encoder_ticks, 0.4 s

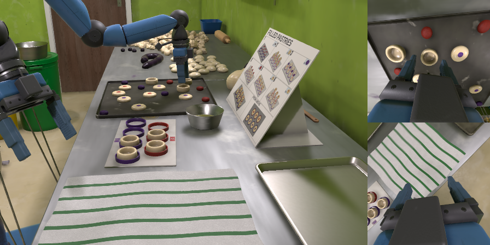R joints 45 -3 132 9 -96 -13, 395 -478 171, 50 -27 -82, -48 -88 0, 94. L joints 19 30 73 2 -99 -26, 595 385 60, 6 -1 -100, -12 -99 0, 63. Torso joints 702. Base. Camera 681 -1099 456, -5 93 -37, 100 5 -1
2558,2014,3554,2152,957,1905,94,2262,2384,2882,2067,917,1757,63,702,0,0,2048

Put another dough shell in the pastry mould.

2558,2014,3555,2152,957,1905,94,2260,2376,2841,2067,965,1758,63,702,0,0,2048
